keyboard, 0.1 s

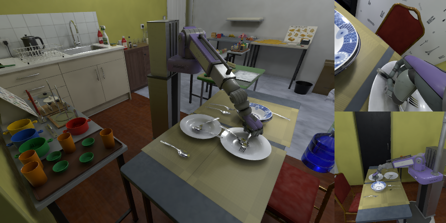R 434 588 686, -3 100 5, 76 5 -65, 0, tips 18 36 104, 20 56 103, 7 34 82, -8 31 75, -18 31 67. Base. Camera 609, -1 53 85, 100 3 0

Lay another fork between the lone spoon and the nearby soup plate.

> r10
